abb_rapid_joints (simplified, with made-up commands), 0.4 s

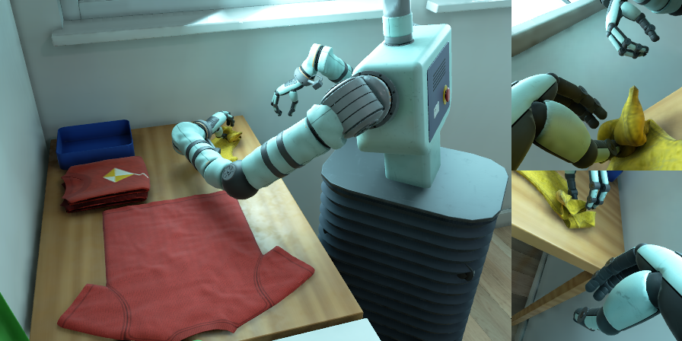R joints 29 37 -21 138 70 -119 73, 421 -152 845, 0 0 -100, 94 35 0, 19, tips 13 24 105, 18 56 105, 4 55 105. L joints 52 26 -35 68 143 -69 -71, 545 -9 819, 4 -71 -71, 7 71 -70, 25, tips 13 -21 104, 18 -59 105, 3 -58 105. Torso joints 184. Base. Camera -192 1156 1536, 41 -74 -53, -88 -48 0
T_ROB_R: MoveAbsJ [29.1,37.4,-21.2,138.0,70.4,-118.8,72.9], v10, fine, tool0;
T_ROB_R: g_MoveTo 19.4;
T_ROB_R: Set_thumb [12.9,23.5,104.5];
T_ROB_R: Set_index [17.7,55.6,104.9];
T_ROB_R: Set_middle [3.9,55.4,105.0];
T_ROB_L: MoveAbsJ [52.0,26.4,-34.6,67.5,142.8,-69.3,-70.7], v10, fine, tool0;
T_ROB_L: g_MoveTo 25.4;
T_ROB_L: Set_thumb [12.5,-20.5,104.2];
T_ROB_L: Set_index [17.7,-59.0,105.0];
T_ROB_L: Set_middle [3.5,-58.1,105.0];
Set_torso [184.2];
Set_base [0.0,0.0,0.0];

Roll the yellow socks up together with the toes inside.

T_ROB_R: g_MoveTo 19.2;
T_ROB_R: Set_thumb [12.9,23.4,104.5];
T_ROB_R: Set_index [17.7,55.5,104.8];
T_ROB_R: Set_middle [3.9,55.0,105.2];
T_ROB_L: MoveAbsJ [52.4,26.9,-35.3,68.8,141.5,-68.2,-69.6], v20, fine, tool0;
T_ROB_L: g_MoveTo 26.4;
T_ROB_L: Set_thumb [12.6,-19.0,104.0];
T_ROB_L: Set_index [17.7,-58.6,105.3];
T_ROB_L: Set_middle [3.4,-59.4,104.7];
